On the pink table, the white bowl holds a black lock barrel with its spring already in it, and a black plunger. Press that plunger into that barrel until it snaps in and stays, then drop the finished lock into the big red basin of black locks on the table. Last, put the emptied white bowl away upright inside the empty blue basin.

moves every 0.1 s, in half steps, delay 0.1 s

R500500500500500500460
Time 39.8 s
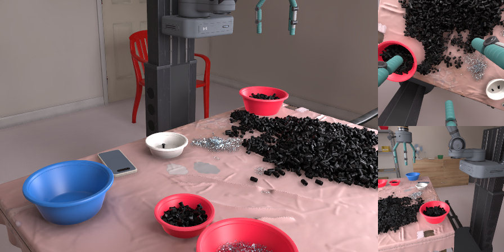C522 R579544573506600498530496405128e548448623

R491502491500496500460
R479506475500492500460
R463512455499488502460
R444516439499482502460
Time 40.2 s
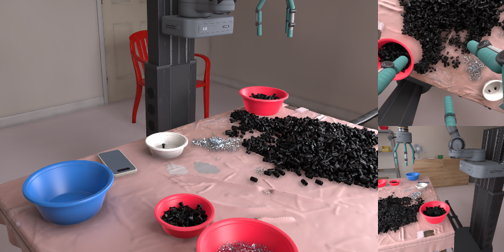C522 R574545568505600498536496407106e546449619

R434516428499476502460
R427518425499474502460
R423520427499472502460
R420522430499472502460
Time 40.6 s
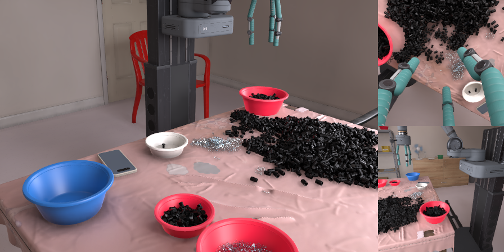C522 R561548554504600499551497414074e541452609

R416522432497472501460
R414522436496472503465
R409522440498470504500
R408522444499468502500
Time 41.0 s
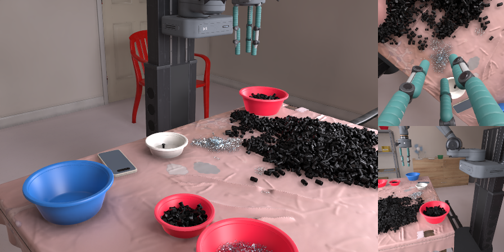C522 R541554538503600499570497429034e529459593

R405524449499468502500
R404524455499470502500
R403524462496470503500
R400524467496468503500
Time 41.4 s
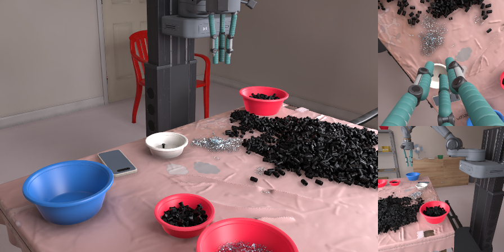C522 R522558529502600500583498445026e520464586

R396524474499468502500
R393524479499468502500
R399522485499468502500
R407520491499472502500
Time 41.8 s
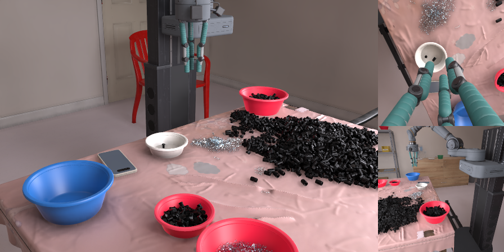C522 R498564523501600500595499469026e503471579

R425516496501478503500
R444512499499484502500
R468508501499490502500
R487502500499496502500
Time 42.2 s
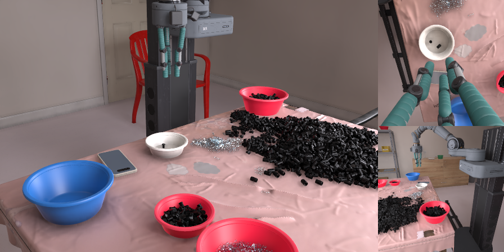C522 R485567523501600500598499482026e495473577

R498500499
hold
hold
R500502500
R500510500e500510500
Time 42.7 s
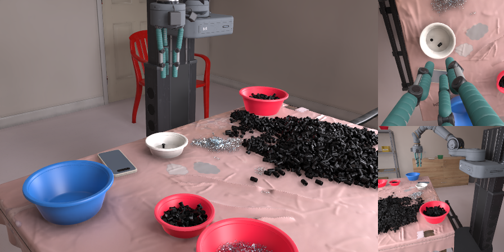C522 R485567523500600500598500483026e495473577

R500522500e500524500
R500534500e500534500
R500542500e500540500
R500550500e499544497
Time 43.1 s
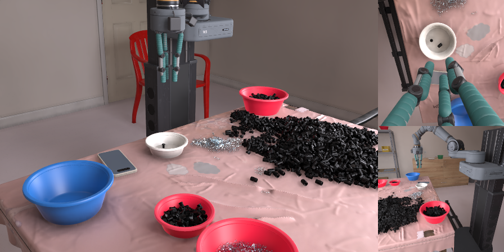C522 R485573523500600500598500483026e495480577

R500550500e499544497
R500544500e500540500
R502542501e500540500
R500538500e500538500
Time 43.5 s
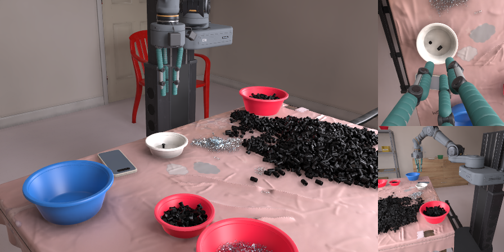C522 R485583523500600500598500482026e495489577

R500534500e500536500
R500534500e500538500
R500540500e500540500
R500540500e500540500
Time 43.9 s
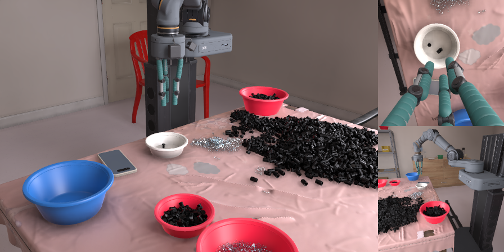C522 R485591523500600500598500482026e495497577

R500540500e500540500
R500540500e500540500
R500540500e500540500
R500540500e500540500
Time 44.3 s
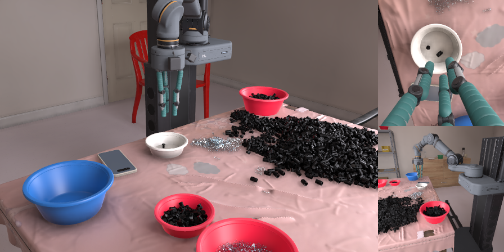C522 R485600523500600500598500482026e495506577

R500538500e500540500
R500538500e500540500
R500540500e500540500
R500540500e500540500
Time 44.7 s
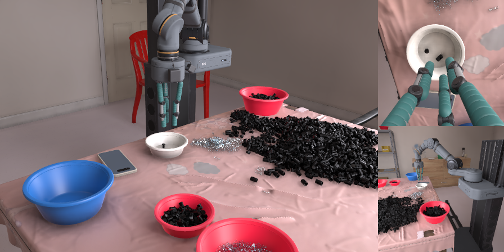C522 R485609523500600500598500482026e495515577

R500538500e499540502
R500530500e501538503
R500518500e501526503
R502506501
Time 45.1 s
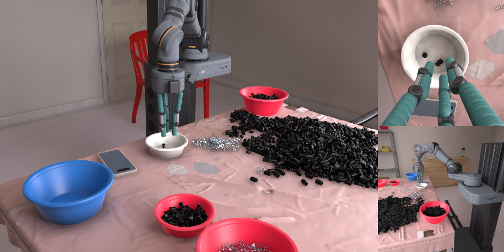C522 R485616523500600500598500482026e495521577

hold
hold
hold
hold
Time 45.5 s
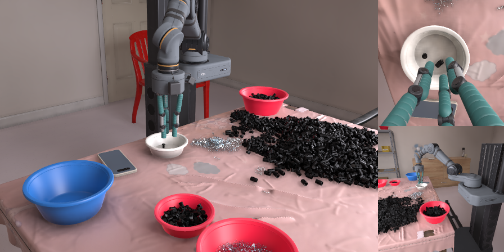C522 R485616523500600500598500482026e495522578

R500520496
R498540492500498500500
R498552490
R498550490500498500500
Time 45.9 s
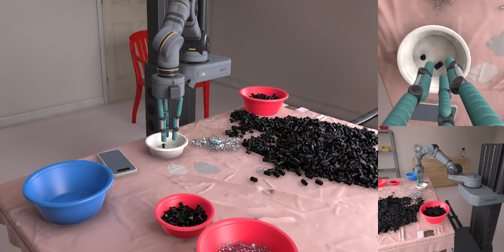C522 R485622522500600500599500483026e494526575

R498542495
R499534497
R500518500
hold
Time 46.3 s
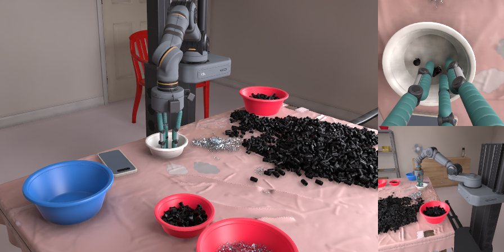C522 R484631521500600501599500484026e494531573

R500500500
R500500500500500500486
hold
R500500500
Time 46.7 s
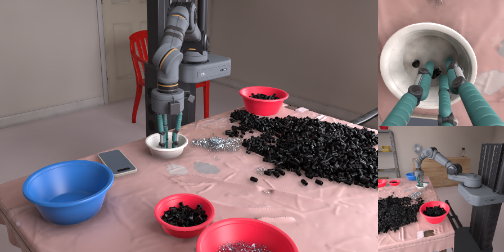C522 R484631521500600500599500484024e494530573

hold
hold
hold
hold
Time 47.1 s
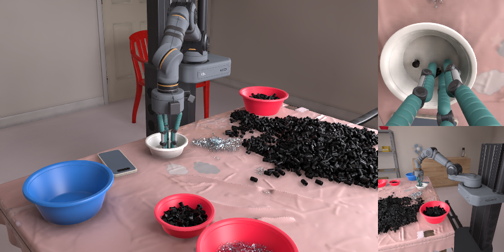C522 R484631521500600500599500484016e494530573

R500500500500500500506
hold
hold
hold
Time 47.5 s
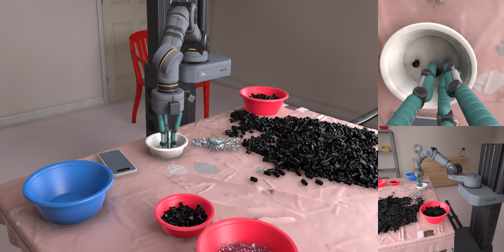C522 R484631521500600500599500484016e494530573

hold
R500480500499500497500
R500458500498502492500
R502438501496502482500
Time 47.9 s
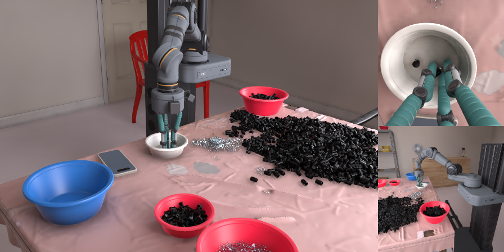C522 R485628521501600500599499484016e493528574

R504432505494504472500
R511446517494506465500
R516468534493506462500
R518484543490508463500
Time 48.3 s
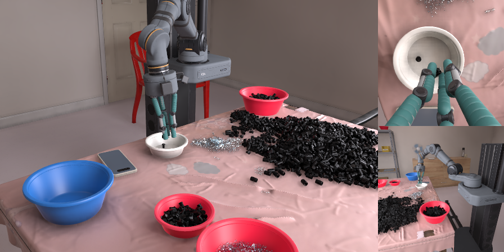C522 R486616523522597495596478481016e485520581

R519492549490508463500
R518496551491508461500
R518496551493506462500
R518496548493506462500
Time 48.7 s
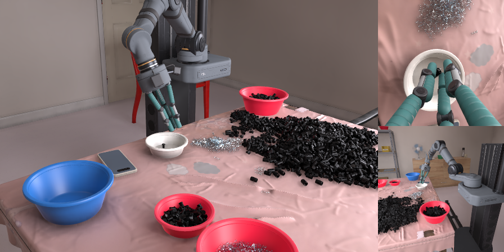C522 R490613533546587485585451478016e476515589

R518498546491506461500
R518502543490506463500
R517506541489506465500
R515510540488506464500
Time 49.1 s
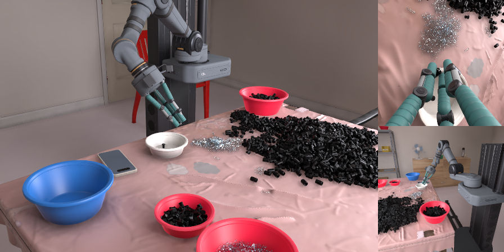C522 R494613543567570477567429479016e465517592

R514512537488506462500
R512514533488506464500
R512518533488506467500
R510528528489506469500
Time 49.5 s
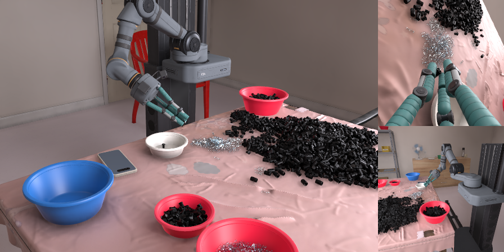C522 R497616550582548467545412483016e451528592

R508540520491504475500
R504546509493502483500
R503540504497502489500
R501524503
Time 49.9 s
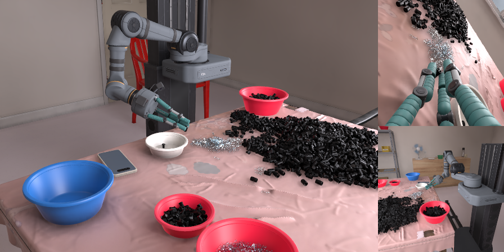C522 R498624554588531463528405488016e442545591

hold
hold
R501500498500500500500
hold
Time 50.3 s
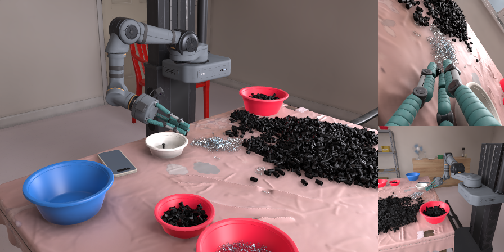C522 R498626554587530462527405488016e442546591

R500500500
hold
R500506500
R500514500
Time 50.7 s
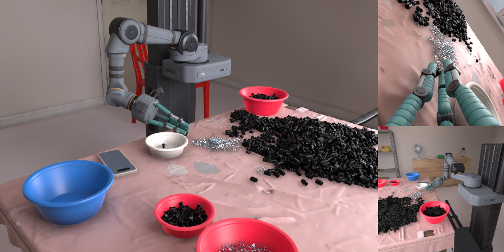C522 R498626554588530462527404488016e442546591

R500516500
R500514500
R500508500
R500508500499500502510
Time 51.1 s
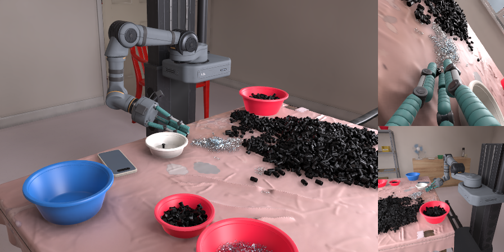C522 R498628554588528461526404488016e441549590

R501508498501498503509
hold
R502500501
hold
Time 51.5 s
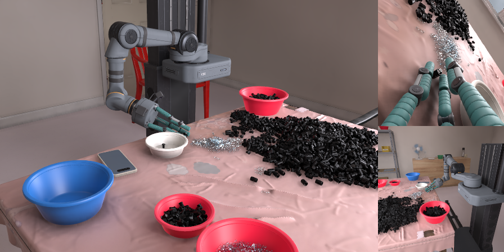C522 R498630554588529462527404488025e441550590

hold
hold
R492482502
R484464505502500501496
R483460502506502506500
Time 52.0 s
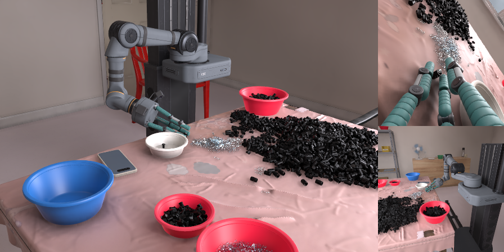C522 R498628554588530462527405488025e441548591

R489464494513502514500
R496468486518502521500
R496470482523504526500
R494472481523506526500
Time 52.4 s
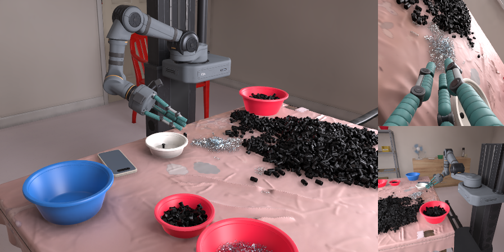C522 R495619553582544464538410478021e450528593

R495474479523508526500
R494478477524508527500
R492484477523508528500
R487490477522508527500
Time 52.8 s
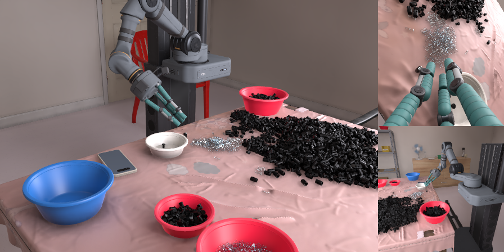C522 R493614548569566470554425460021e465515596

R484496475522508527500
R482500474522510527500
R482500474521512529500
R481502476519512528500
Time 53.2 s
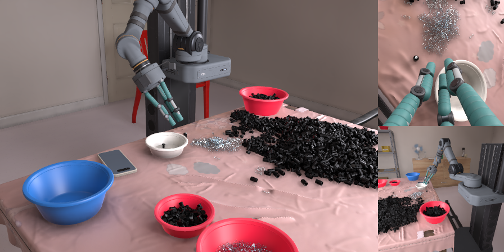C522 R490613543552583478564446446021e475510595

R482500474518512530500
R482502474518512530500
R484504475518512530500
R481510476517512532500
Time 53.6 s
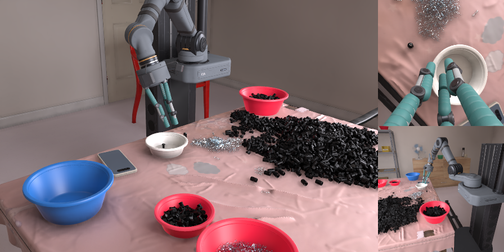C522 R486614538531594487568469434021e484511591

R481512476515512531500
R483516477514512528500
R484518480511512526500
R488516484509508521500
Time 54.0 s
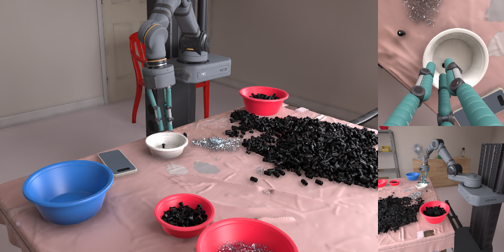C522 R482616533509600497567491426021e491515584

R492512489506506514500
R496508495502504508500
hold
hold
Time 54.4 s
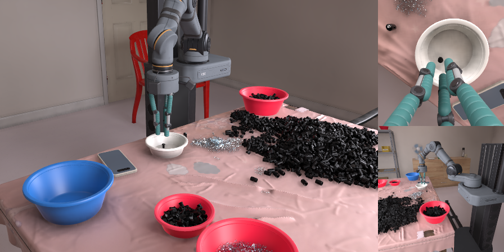C522 R480619531500600500564500423021e493518582

hold
R502516501
R502532501
R502538501
